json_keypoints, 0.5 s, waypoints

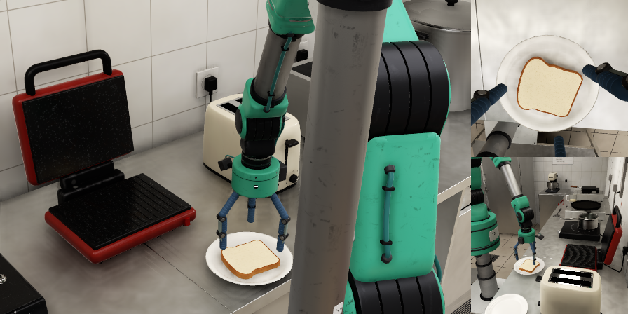R 560 -291 982, 0 0 -100, 74 -67 0, 128. Camera -357 632 1902, 64 -60 -48, -67 -74 4
{"arm": {"points": [560.4, -291.5, 1102.0, 505.5, -241.5, 982.1, 615.1, -341.0, 981.9]}}

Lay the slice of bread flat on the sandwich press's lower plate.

{"arm": {"points": [558.3, -288.4, 1066.3, 503.5, -238.5, 946.4, 613.1, -337.9, 946.3]}}
